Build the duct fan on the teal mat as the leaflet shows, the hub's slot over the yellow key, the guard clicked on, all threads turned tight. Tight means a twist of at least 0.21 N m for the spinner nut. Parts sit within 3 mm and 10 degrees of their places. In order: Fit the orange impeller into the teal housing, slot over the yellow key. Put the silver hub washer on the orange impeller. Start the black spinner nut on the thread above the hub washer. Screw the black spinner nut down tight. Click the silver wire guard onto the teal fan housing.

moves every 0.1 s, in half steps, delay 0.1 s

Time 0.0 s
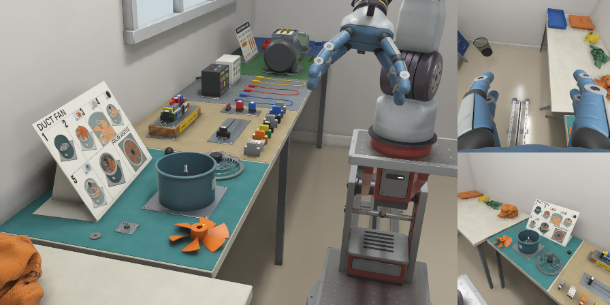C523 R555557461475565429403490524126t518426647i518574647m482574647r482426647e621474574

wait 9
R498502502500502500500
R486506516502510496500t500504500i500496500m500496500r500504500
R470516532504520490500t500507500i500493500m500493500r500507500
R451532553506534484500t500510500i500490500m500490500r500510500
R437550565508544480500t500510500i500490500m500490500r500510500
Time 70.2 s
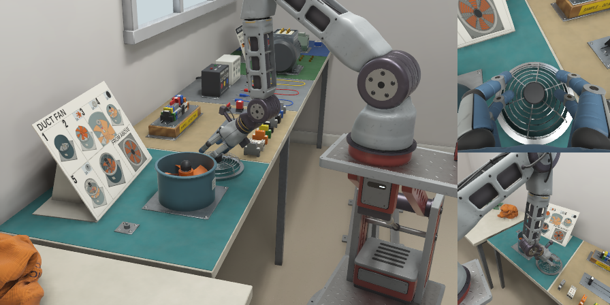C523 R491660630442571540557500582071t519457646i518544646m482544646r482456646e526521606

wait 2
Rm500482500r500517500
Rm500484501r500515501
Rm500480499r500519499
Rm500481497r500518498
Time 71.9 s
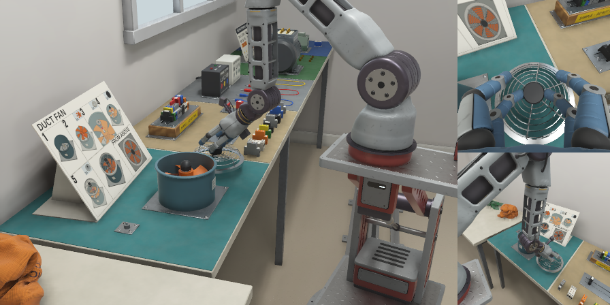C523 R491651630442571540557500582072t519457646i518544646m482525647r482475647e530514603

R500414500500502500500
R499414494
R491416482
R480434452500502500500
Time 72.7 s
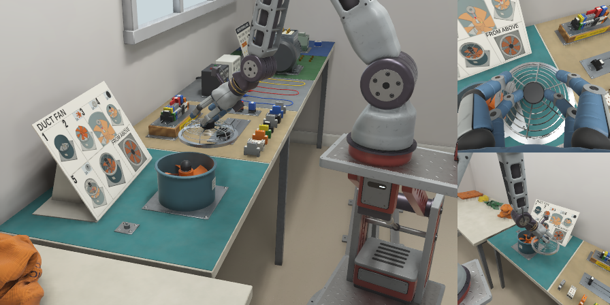C523 R485626615442570542558500581072t519457646i518544646m482525647r482475647e547491580

R480500453
R488502476
hold
hold
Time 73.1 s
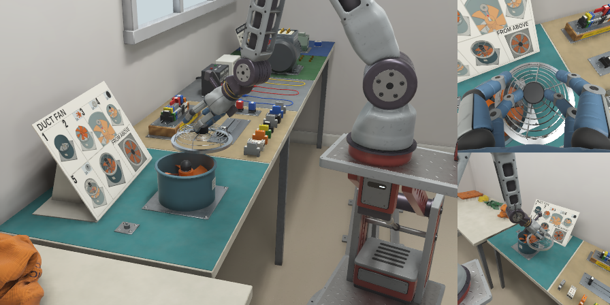C523 R481626606443570542559500581072t519457646i518544646m482525647r482475647e544491572

hold
hold
R493498479500498500500
R485498458500494500500
R475500434500490500500
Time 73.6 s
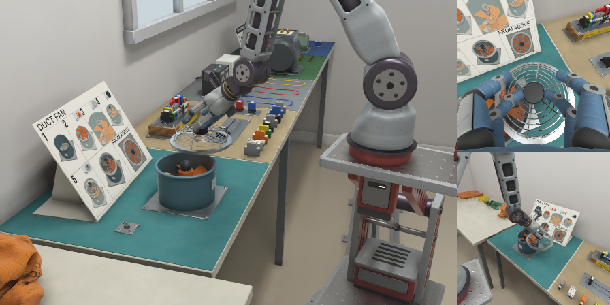C523 R480626604442570541558500581072t519457646i518544646m482525647r482475647e543492572

R469500425500488500500
R465500416500488500500
R467500420498488500500
R475510432498490500500
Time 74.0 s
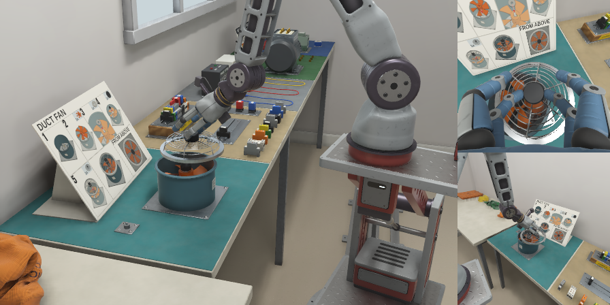C523 R474626589439570537552500585072t519457646i518544646m482525647r482475647e541492564

R482520453500492500500
R490528476
R496526493
R500524498
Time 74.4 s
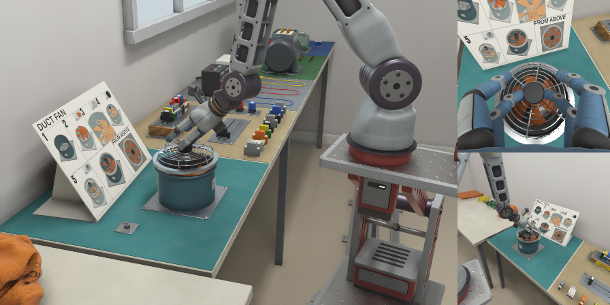C523 R471630580438570534548500588072t519457646i518544646m482525647r482475647e537495558

R500520500
R500512500
hold
hold
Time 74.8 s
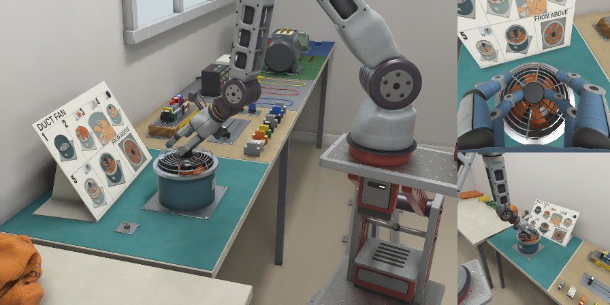C523 R471634580438570534548500588072t519457646i518544646m482525647r482475647e533498558

R500500500500508500500
R500498500500516500500
R500498500500520500500
R500500500500518500500
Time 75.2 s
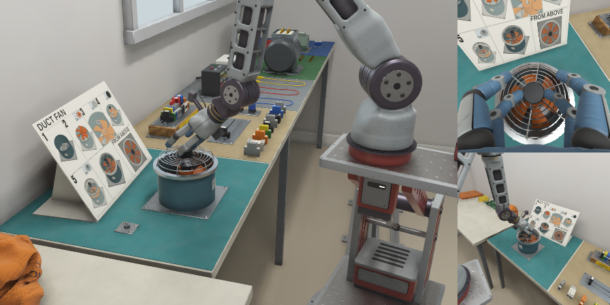C523 R471634581440570538554500584072t519457646i518544646m482525647r482475647e533498557

R500508500
R500516500
R500522500
R500528500
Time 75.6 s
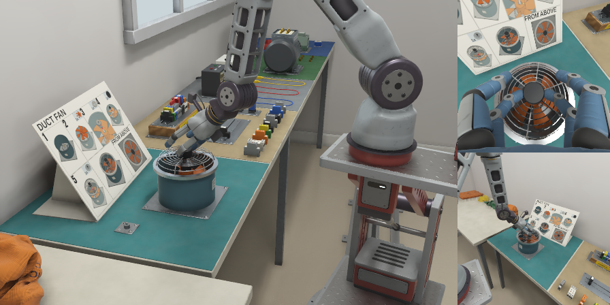C523 R471635581442570542559500581072t519457646i518544646m482524646r482475647e531499555

R500532500500500498500
R500538500
hold
R502536501
R502536501
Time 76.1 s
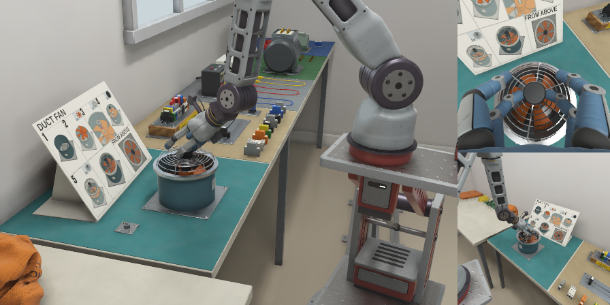C523 R470635581442570542559500581072t519457646i518544646m482526645r482476645e530500555

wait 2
R502524501
R502512501
R502500501
R502492500
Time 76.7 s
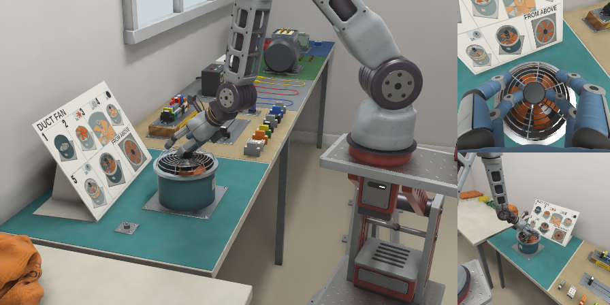C523 R471635581443571542559500581072t519457646i518544646m482525645r482476646e531500555

R500490500
Rr500520494
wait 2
Rt500493500i500507500m500518500r500481500
Rm500524502r500476502
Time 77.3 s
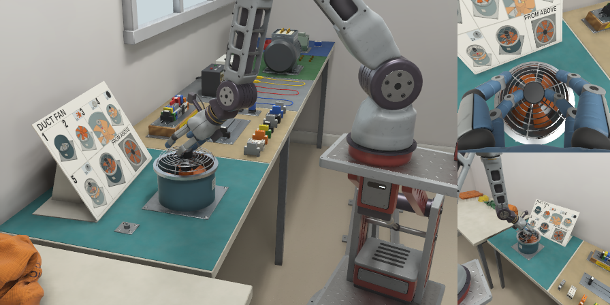C523 R471635581443571542559500581072t519456646i518544646m482525646r482475647e532499555

R500496500
Rm500523499r500478499
Rm500510498r500490498
Rm500504498r500497498
